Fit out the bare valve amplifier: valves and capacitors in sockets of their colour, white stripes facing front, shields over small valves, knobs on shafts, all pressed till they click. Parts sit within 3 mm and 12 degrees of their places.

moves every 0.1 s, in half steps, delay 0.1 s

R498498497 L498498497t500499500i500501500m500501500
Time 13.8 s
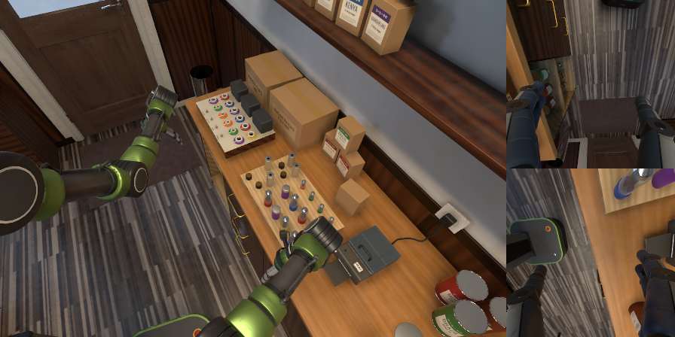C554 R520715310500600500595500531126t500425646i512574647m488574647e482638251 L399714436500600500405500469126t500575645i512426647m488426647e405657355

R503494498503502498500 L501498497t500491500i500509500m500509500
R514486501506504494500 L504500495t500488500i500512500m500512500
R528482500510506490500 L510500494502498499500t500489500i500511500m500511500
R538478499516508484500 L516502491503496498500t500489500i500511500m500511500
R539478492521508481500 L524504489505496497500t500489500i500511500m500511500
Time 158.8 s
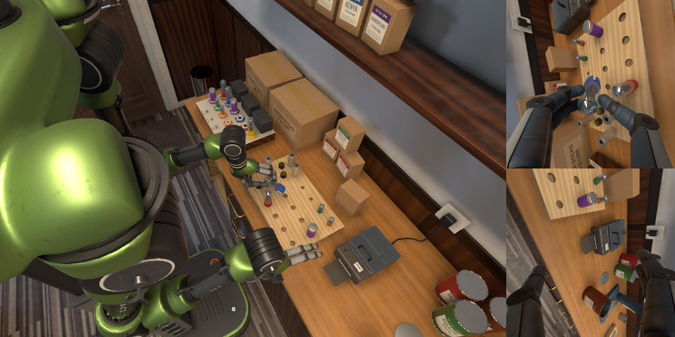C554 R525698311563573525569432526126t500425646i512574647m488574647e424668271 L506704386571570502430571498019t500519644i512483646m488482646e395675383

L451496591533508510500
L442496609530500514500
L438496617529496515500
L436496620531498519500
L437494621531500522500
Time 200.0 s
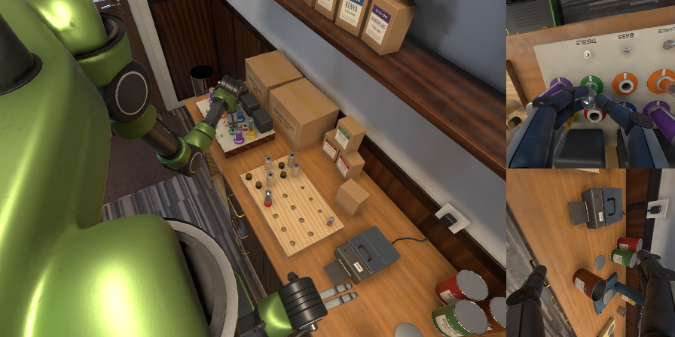C554 R543698285563573524569432526126t500425646i512574647m488574647e442668245 L468722476503600491473510596010t500515645i512488646m488487646e438671385

L500482497t500502500i500497500m500497500
L501466496500498500500t500503500i500496500m500496500
L507448488501492498500t500513500i500485500m500487500
L517442475501484498500t500513500
L534448453503476500500t500509500i500490500
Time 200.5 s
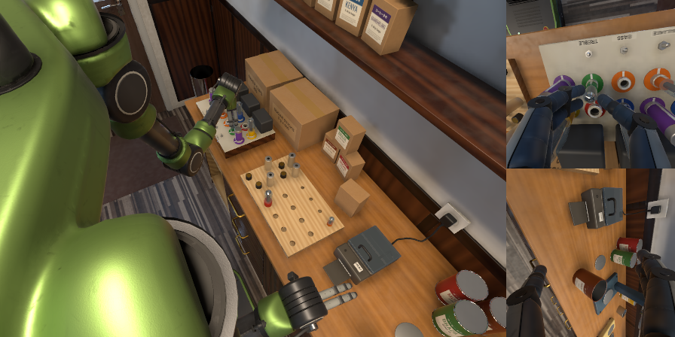C554 R543698285563573524569432527126t500425646i512574647m488574647e442668245 L469717475504600491470510595029t500524645i512478646m488478647e439671384

L551460433503468500500m500497500
L563476420502462497500i500499500
L568488414505458494500
L565498414506456492500
L562502419507456491500
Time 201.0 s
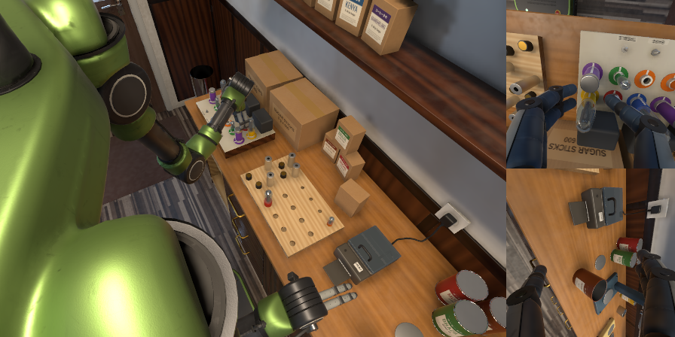C554 R543698285563574524569432526126t500425646i512574647m488574647e442668245 L481710461508600496447508584040t500529645i512472646m488472647e440673377

L557504425507456488500t500500501
L553504430510456485500
L551506433509458482500
L549506434509458479500
L545506436506460477500
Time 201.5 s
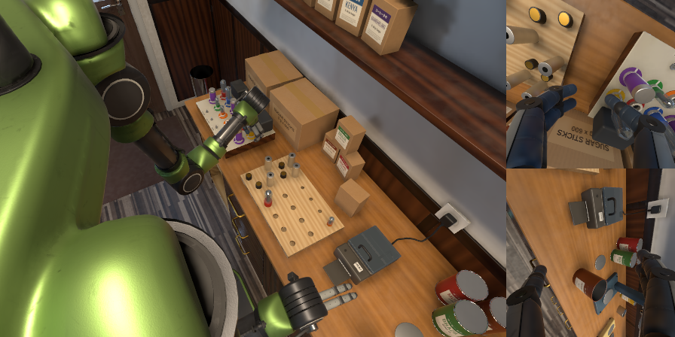C554 R543698285563573524569432526126t500425646i512574647m488574647e442668245 L494711445518598507423509563040t500529646i512472646m488472647e438674369

L544504441505462474500
L542504441504462472500
L542504444504464472500
L539504444501464470500
L539504447499464469500
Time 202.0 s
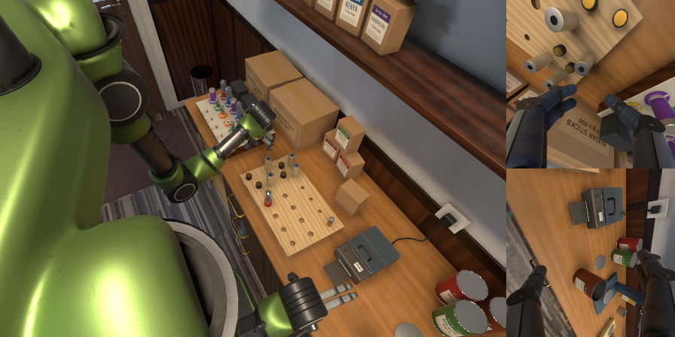C554 R543698285563573524569432526126t500425646i512574647m488574647e442668245 L505713432534592520411525537040t500529646i512472646m488472647e435675363

L538504446498466468500
L539506447495466468500
L539506447490466467500
L539504447486466469500
L541504445482468471500
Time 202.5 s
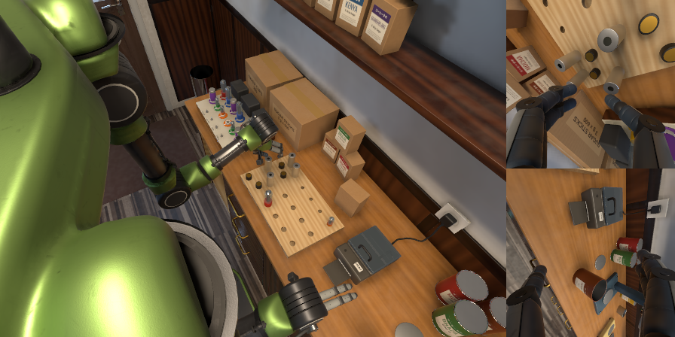C554 R543698285563573524569432526126t500425646i512574647m488574647e442668245 L514714422547584527412545515040t500529646i512472646m488472647e430676360

L542504444481468472500
L543506445479468475500
L543504445475468477500
L545504444473468479500
L545504444471468479500
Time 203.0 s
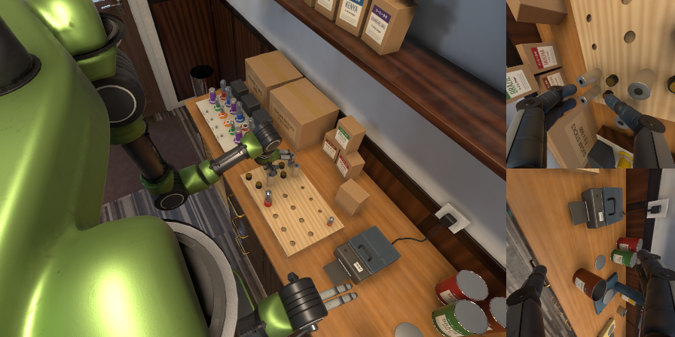C554 R543698285563573524569432526126t500425646i512574647m488574647e442668245 L524715410556578528422561486040t500529646i512472646m488472647e430676359

L546504442468468485500
L546504442467468490500
L547502440467470494500
L549504442465468496500
L550504440466468498500
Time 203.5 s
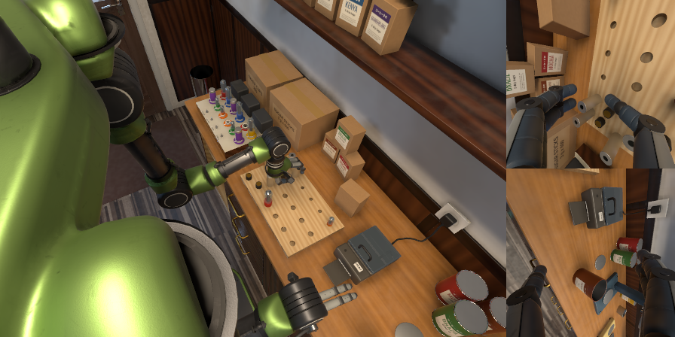C554 R543698285563573524569432526126t500425646i512574647m488574647e442668245 L535716396556579524437559450040t500529646i512472646m488472647e436675361

L551502438466468504500
L552502437468468508500
L552502437470468512500
L552504437472468516500
L552502437474470520500
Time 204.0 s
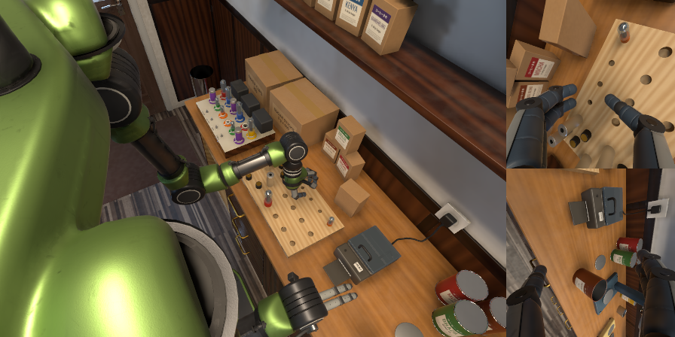C554 R543698285563573524569432526126t500425646i512574647m488574647e442668245 L546717384547586518449544426040t500529646i512472646m488472647e448673363

L552502437476470524500
L552504437479472529500
L554506438482472532500
L554508441486474534500
L549508444490476533500
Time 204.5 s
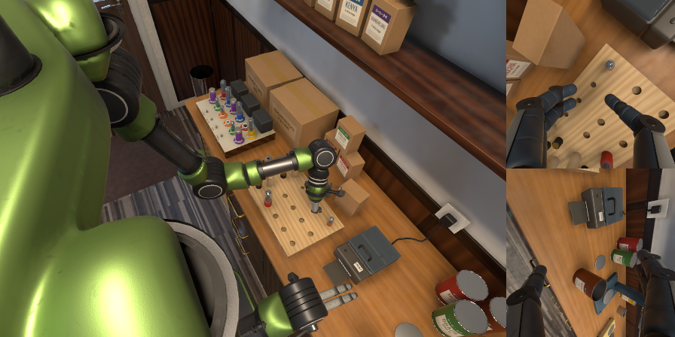C554 R543698285563574524569432526126t500425646i512574647m488574647e442668245 L559719369522597511462519410040t500529646i512472646m488472647e468666364

L543510449494480531500
L530516462497486523500
L520524475498492516500
L507528488
L501526496
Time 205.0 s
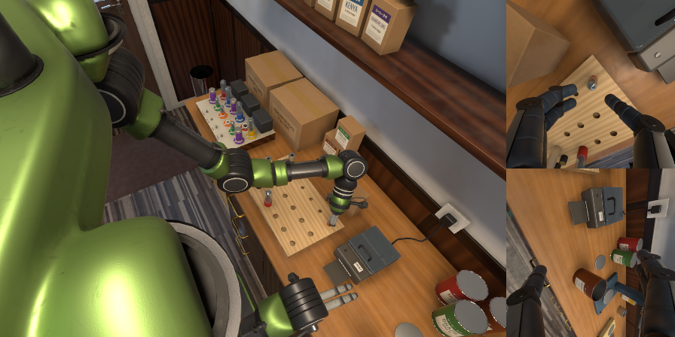C554 R543699285563574525569432526126t500425646i512574647m488574647e442668245 L565723361504599510469511406040t500529646i512472646m488472647e483657363

L498518499500500500500
hold
hold
L497500500
hold
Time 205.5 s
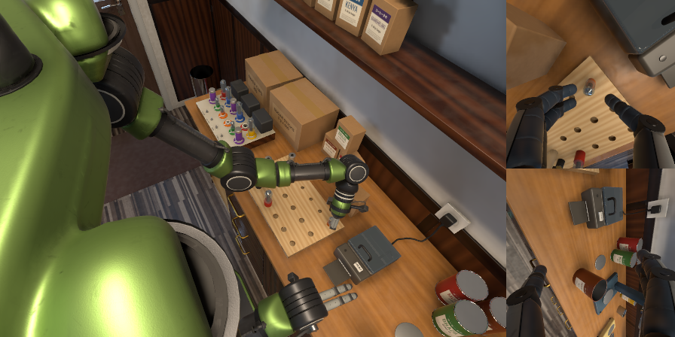C554 R543699285563574525569432526126t500425646i512574647m488574647e442668245 L565726361503599510469510406040t500529646i512472646m488472647e483657363

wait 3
L496498502
hold
hold
L499500502
hold
hold
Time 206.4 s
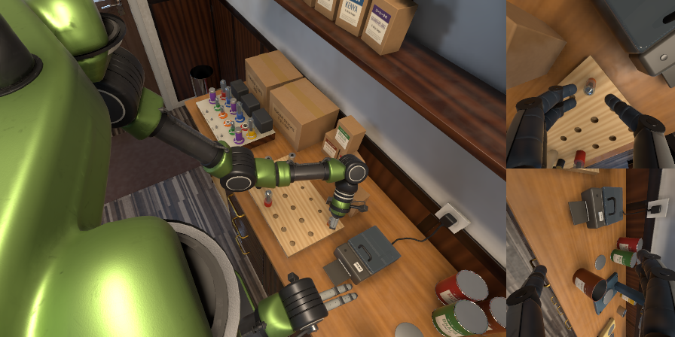C554 R543699285563573525569432526126t500425646i512574647m488574647e442668245 L565726361504599510469510406040t500529646i512472646m488472647e483657363

L497498500
L497492500500502500500
L497484500500504500500
L497478500500510500500
L497478500500518500500
L498480499500524500500
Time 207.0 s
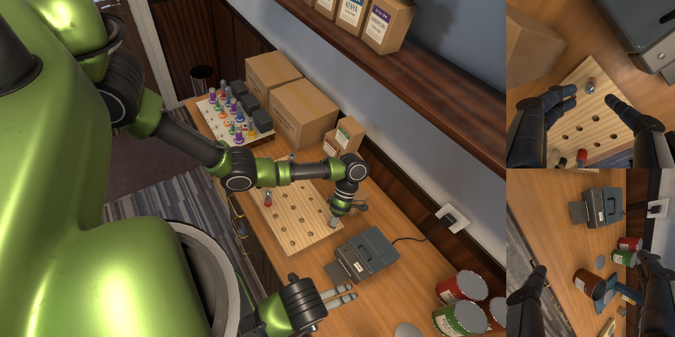C554 R543699285563573525569432526126t500425646i512574647m488574647e442668245 L565724361504599510465510407040t500529646i512472646m488472647e483657363

L498482499500526500500
L499486502500524500500
L498492503499522502500
L498502503499518502500
L499512502500516500500
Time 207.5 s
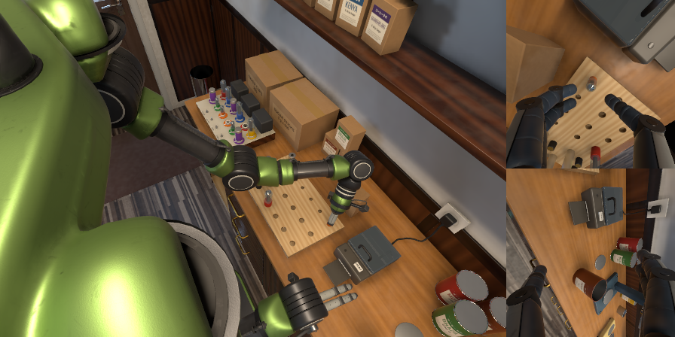C554 R543699285563573525569432526126t500425646i512574647m488574647e442668245 L565721362505600508449510414040t500529646i512472646m488472647e486655363

L497520500500512500500
L497524500
L497520500
L497512500
hold
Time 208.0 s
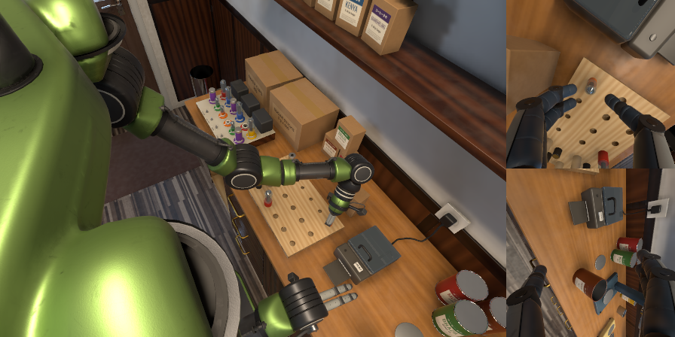C554 R543699285563573525569432526126t500425646i512574647m488574647e442668245 L565726362505600508444510418040t500529646i512472646m488472647e487654363

hold
hold
L498490499500498500500
L498484499500494500500
L498482499500484500500
L497484500500476500500
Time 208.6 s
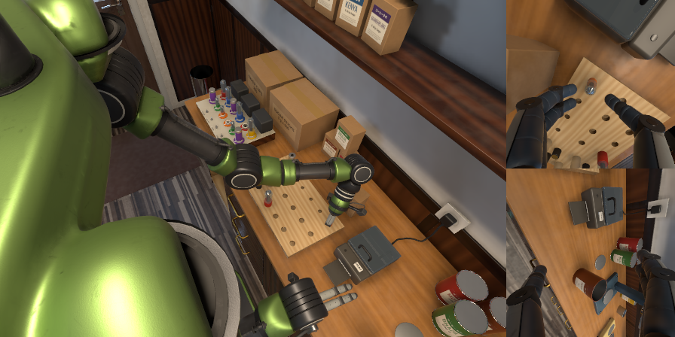C554 R543699285563574525569432526126t500425646i512574647m488574647e442668245 L565724361505600508447510416040t500529646i512472646m488472647e486654363

L499488502501466498500
L499488502501462498500
L497490500500458500500
L498490499500456500500
L498492499500456500500
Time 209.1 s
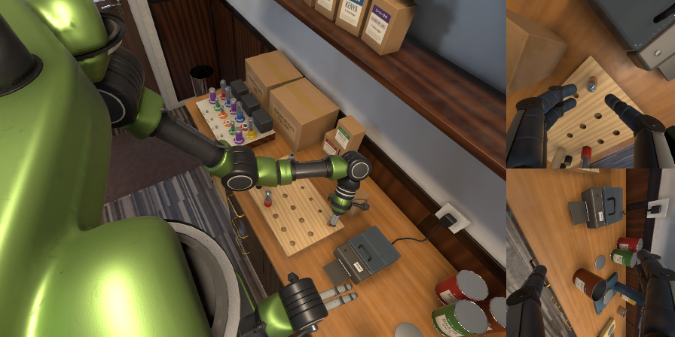C554 R543699285563574525569432526126t500425646i512574647m488574647e442668245 L565722362503599510469510405040t500529646i512472646m488472647e483657364

L500492500498456499500
L498492499498456499500
L500490500501456498500
L500494500501458498500
L501502498501460498500
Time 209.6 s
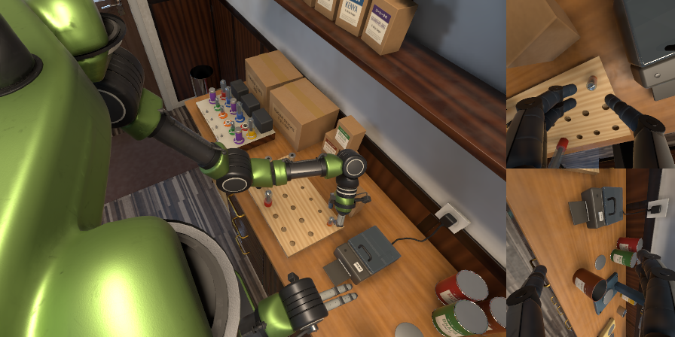C554 R543699285563574525569432526126t500425646i512574647m488574647e442668245 L566720362500599510502510401040t500529646i512472646m488472647e479660363

L501512498498468499500
L500522500500478500500
L499528502500488500500
L497528500
L497518500
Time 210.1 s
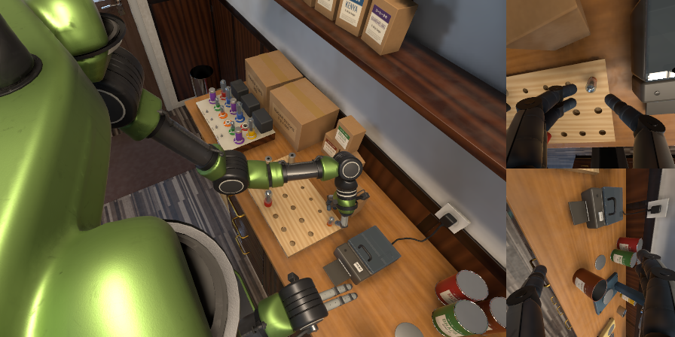C554 R543699285563574525569432526126t500425646i512574647m488574647e442668245 L566725361497599510521511403040t500529646i512472646m488472647e478661363

hold
hold
hold
L497506500t500495500i500504500m500505500
L500516500t500494500i500505500
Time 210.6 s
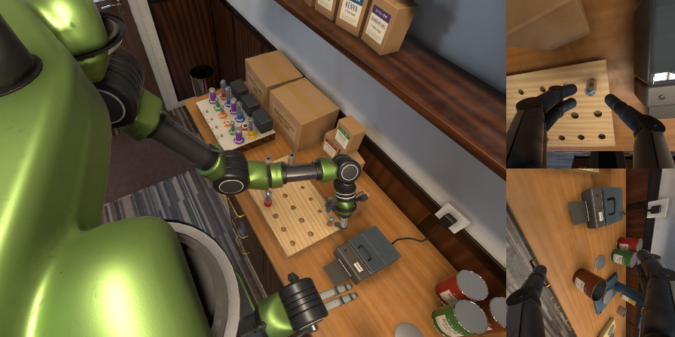C554 R543698285563573525569432526126t500425646i512574647m488574647e442668245 L566727361498599510521511403036t500527646i512474646m488474647e478661363

L500528500t500494500m500505500
L500534500498500499500t500494500i500505500m500505500
L497534500t500494500i500505500m500505500
L497528500t500494500m500505500
L497518500t500494500i500505500m500505500
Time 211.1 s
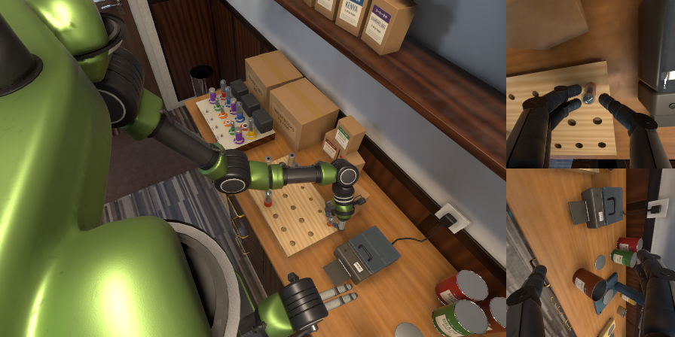C554 R543699285563574525569432526126t500425646i512574647m488574647e442668245 L566733362498600510521510403021t500519646i512480646m488481647e479660363

Lt500494500i500505500m500505500
Lt500494500i500505500m500505500
Lt500499499i500505500m500501499
Lt500500499i500505500m500500499
L497498500t500491497i500504499m500507498
